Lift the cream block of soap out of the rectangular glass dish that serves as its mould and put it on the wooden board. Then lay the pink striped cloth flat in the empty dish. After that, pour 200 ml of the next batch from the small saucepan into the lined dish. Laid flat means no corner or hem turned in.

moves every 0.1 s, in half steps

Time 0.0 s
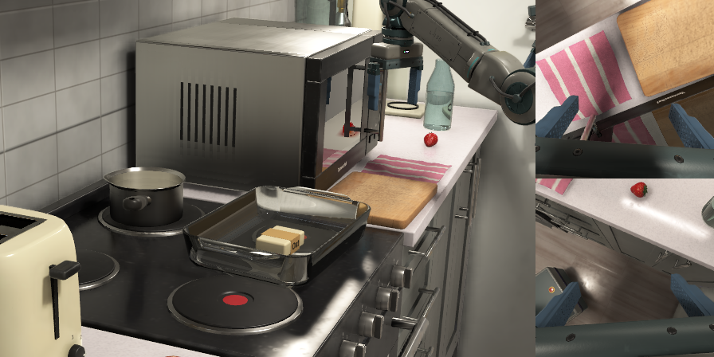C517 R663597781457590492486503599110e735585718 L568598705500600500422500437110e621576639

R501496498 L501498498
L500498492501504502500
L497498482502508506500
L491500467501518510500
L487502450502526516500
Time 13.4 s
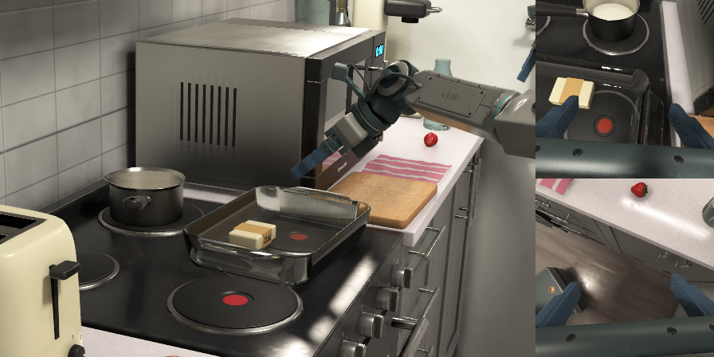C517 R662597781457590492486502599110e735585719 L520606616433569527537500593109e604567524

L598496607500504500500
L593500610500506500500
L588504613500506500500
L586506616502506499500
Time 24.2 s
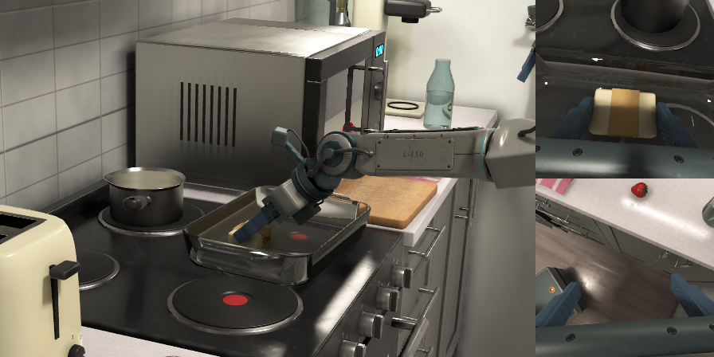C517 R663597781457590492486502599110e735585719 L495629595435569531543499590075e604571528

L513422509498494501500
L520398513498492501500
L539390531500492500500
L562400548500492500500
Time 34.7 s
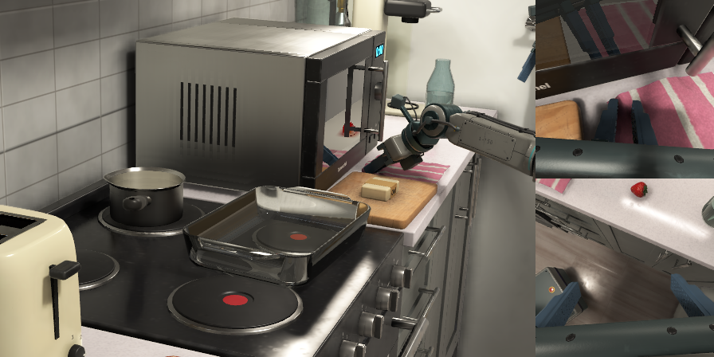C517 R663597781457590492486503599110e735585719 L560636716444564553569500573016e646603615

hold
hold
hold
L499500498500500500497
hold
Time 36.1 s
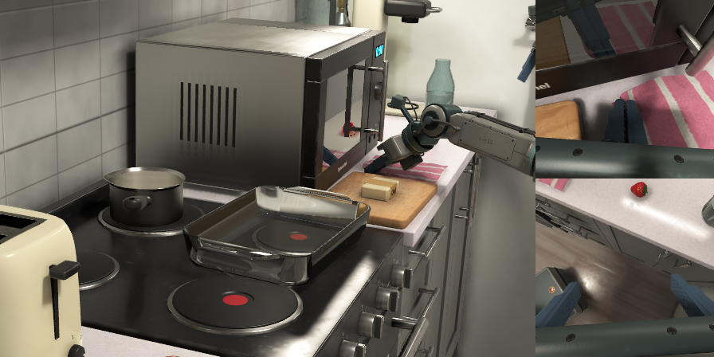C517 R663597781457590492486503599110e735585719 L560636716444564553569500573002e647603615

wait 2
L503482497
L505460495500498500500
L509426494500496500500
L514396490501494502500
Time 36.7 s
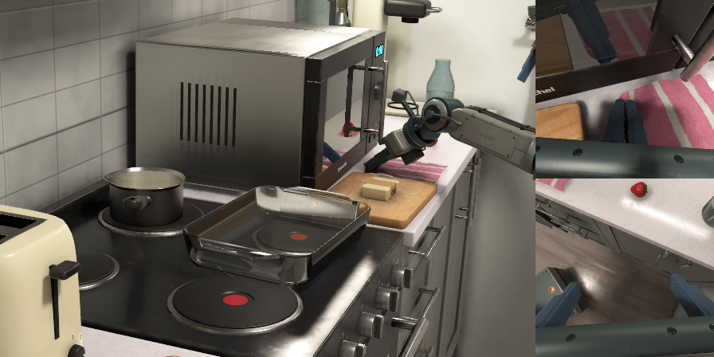C517 R663597781457590492486503599110e735585719 L560631715444564552568500573002e647604615

L517374487501492502500
L517364485500492500500
L512360482500490500500
L505358478500490500500
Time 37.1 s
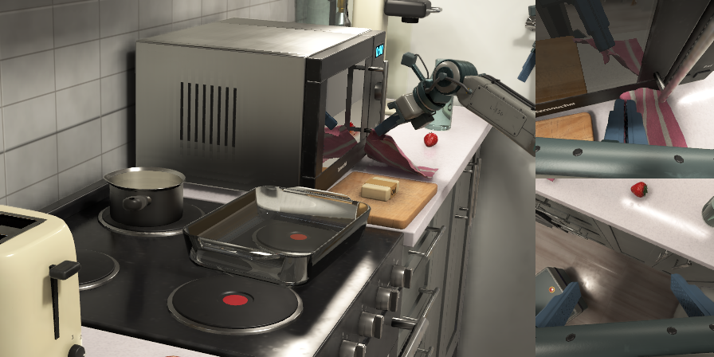C517 R663597781457590492486503599110e735585719 L563611713442564550565500576002e649603618

L499360471500490500500
L491362465500490500500
L486364454500488500500
L481370443500484500500
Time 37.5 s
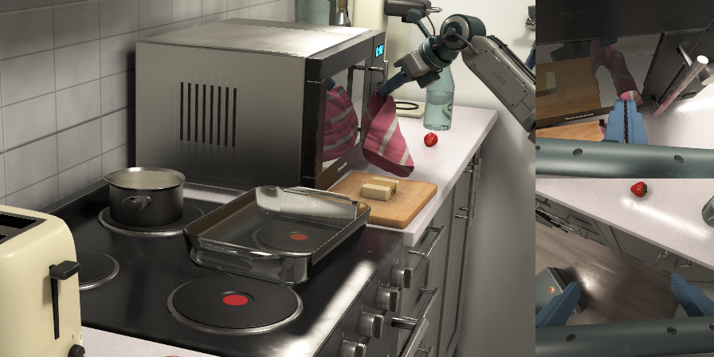C517 R663597781457590492486503599110e735585719 L562589709439564546560500580002e645600623

L475384422500478500500
L470400402501472502500
L467424383501466502500
L465444368501462502500
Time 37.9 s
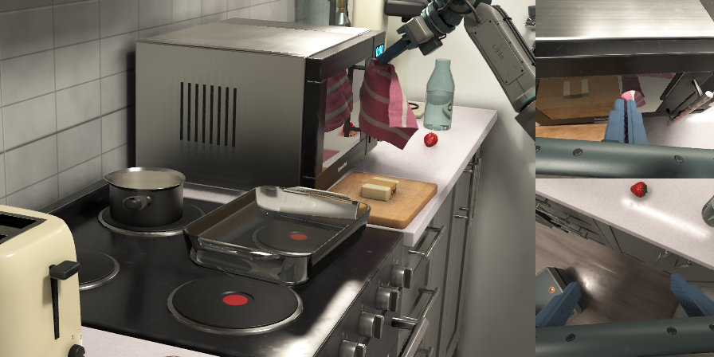C517 R663597781457590492486503599110e735585719 L558572695433564538549500587002e637597622

L465460360501458502500
L466472354501456502500
L466476354501456502500
L466478354501456502500
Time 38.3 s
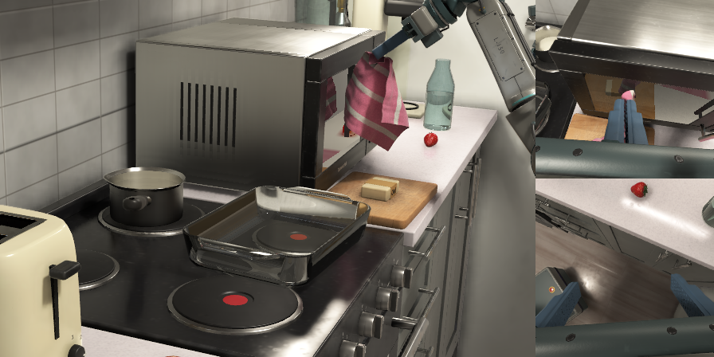C517 R663597781457590492486503599110e735585719 L552566672425563521527500596002e629599611

L466476354501456502500
L463476352499456502500
L459478358499456502500
L450480364500454500500
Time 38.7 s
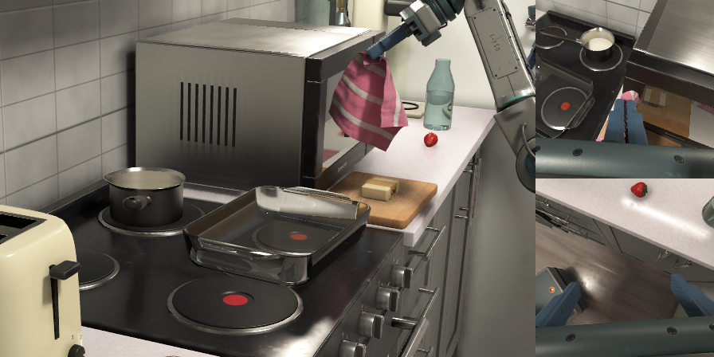C517 R663597781457590492486503599110e735585719 L546563649421562503504500600002e617597595

L441486377500454500500
L432488390500454500500
L423492404499454498500
L416494417499454498500
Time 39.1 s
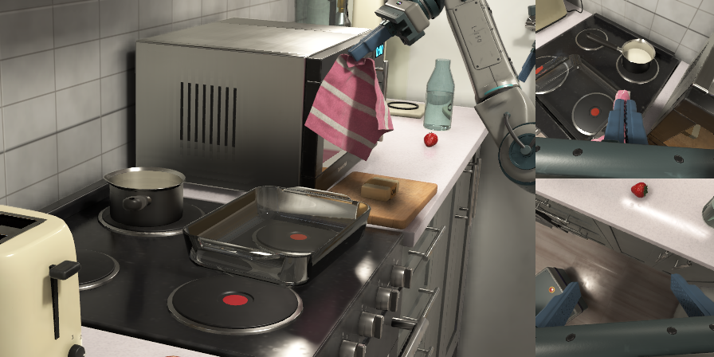C517 R663597781457590492486502599110e735585719 L535561630424562483478500598002e605590580

L410496433501456498500
L407496452501460498500
L408496474501466498500
L412498496501472498500
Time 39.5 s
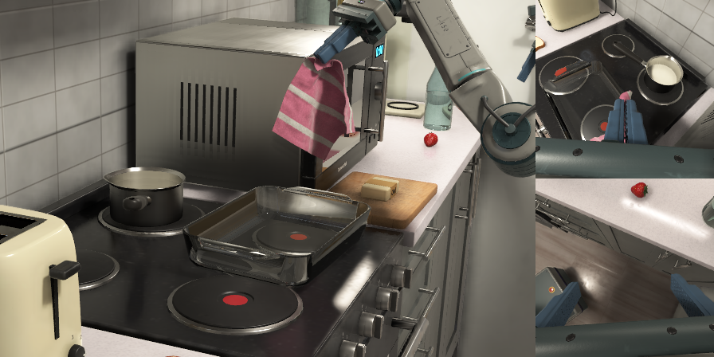C517 R663597781457590492486502599110e735585719 L520561621431564466456500590002e597582580

L415498514501476498500
L418498528501480498500
L420498533503482497500
L422496535503484497500
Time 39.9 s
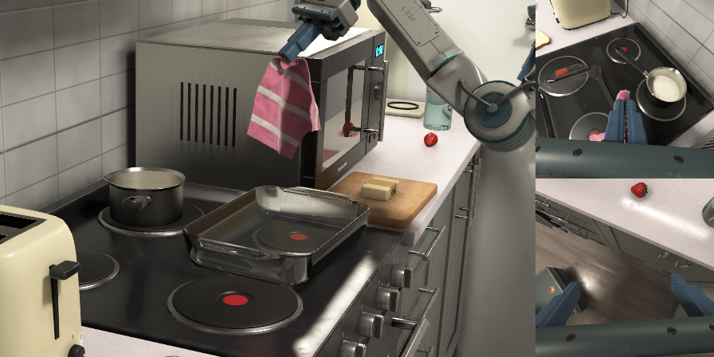C517 R663597781457590492486502599110e735585718 L505562624437566458444500583002e592575592

L433496530503488497500
L448496524502490499500
L471496516
L488496509
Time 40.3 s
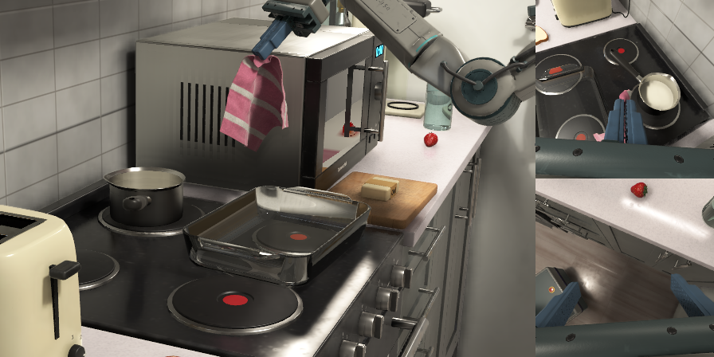C517 R662597781457590492486503599110e735585718 L495562628441567455439500579002e589568601

L499496504500500500500
hold
hold
hold
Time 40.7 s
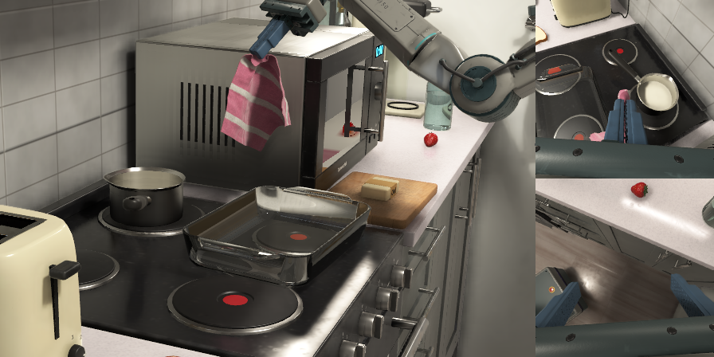C517 R663597781457590492486502599110e735585718 L495562629441567455439500579002e589568602

hold
hold
hold
L506496498
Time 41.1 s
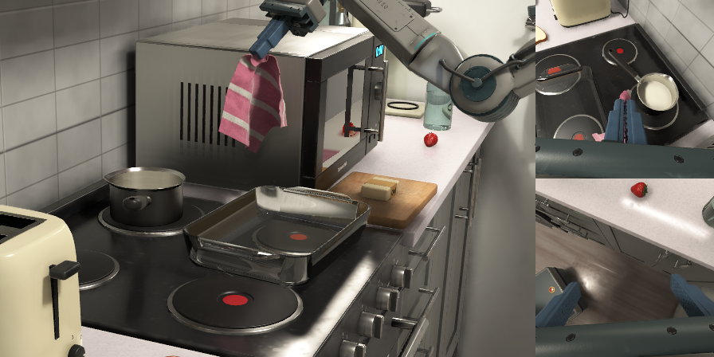C517 R663597781457590492486503599110e735585719 L495562629441567455439500579002e589568602

hold
hold
hold
hold
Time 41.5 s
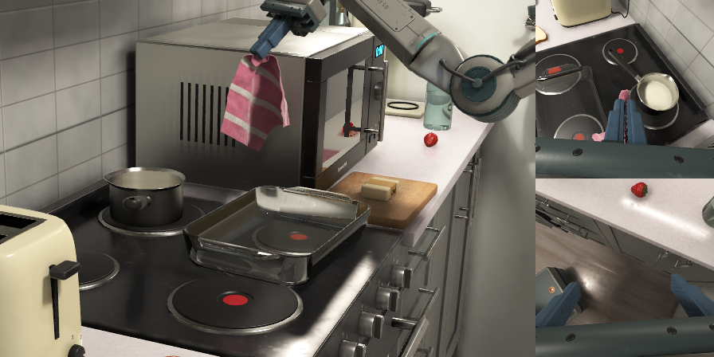C517 R663597781457590492486502599110e735585718 L495562629441567455439500579002e589568602

hold
hold
hold
hold
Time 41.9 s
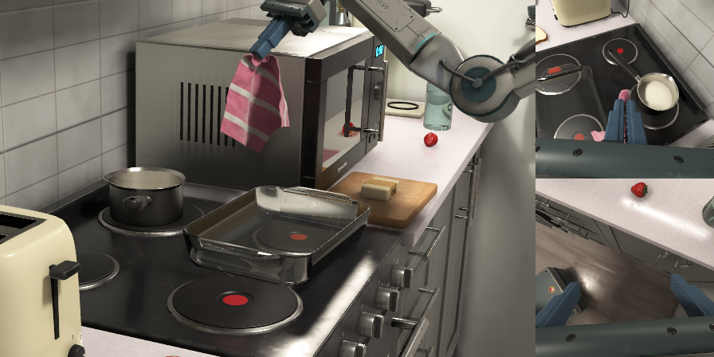C517 R663597781457590492486503599110e735585718 L495562629441567455439500579002e589568602

hold
hold
hold
hold
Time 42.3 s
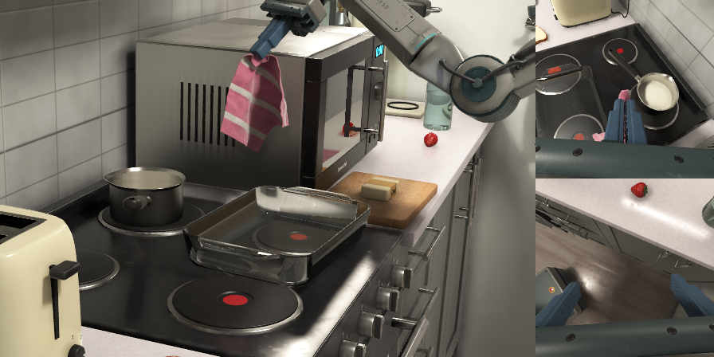C517 R663597781457590492486503599110e735585718 L495562629441567455439500579002e589568602

hold
hold
hold
hold
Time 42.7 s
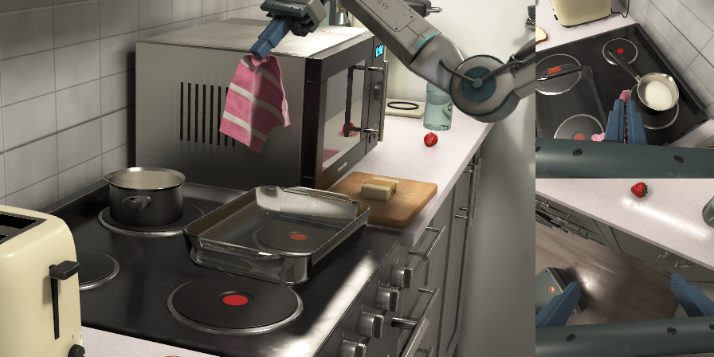C517 R663597781457590492486503599110e735585718 L495562629441567455439500579002e589568602

hold
hold
hold
hold
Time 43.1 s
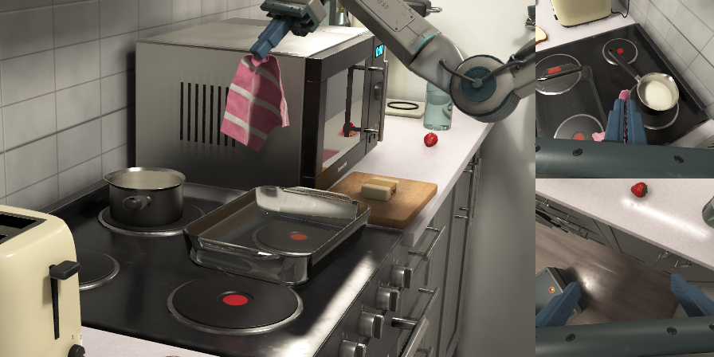C517 R663597781457590492486503599110e735585718 L495562629441567455439500579002e589568602

hold
hold
hold
hold
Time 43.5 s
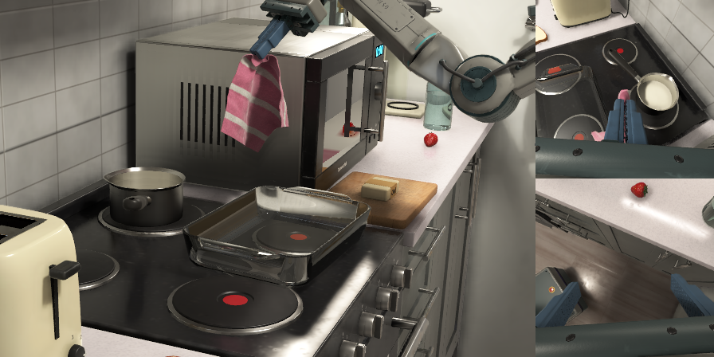C517 R663597781457590492486503599110e735585718 L495562629441567455439500579002e589568602

hold
hold
hold
hold
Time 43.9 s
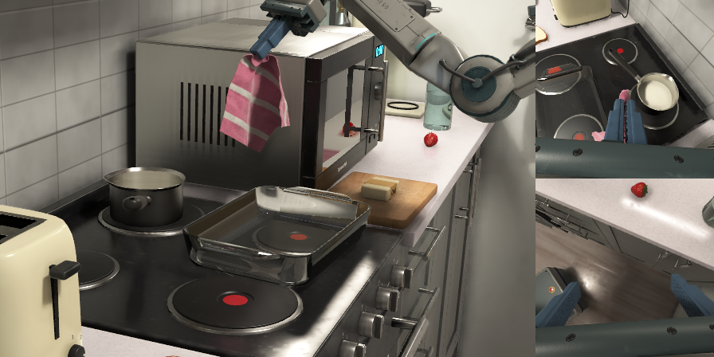C517 R663597781457590492486503599110e735585718 L495562629441567455439500579002e589568602

hold
hold
hold
hold
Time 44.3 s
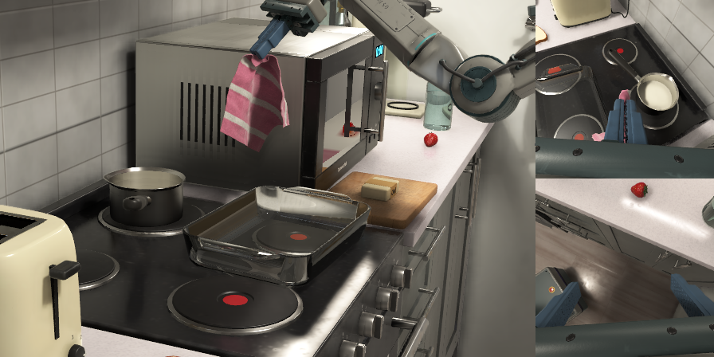C517 R663597781457590492486503599110e735585718 L495562629441567455439500579002e589568602

hold
hold
L510510489500498500500
L519524478502496499500
L530542463501496498500
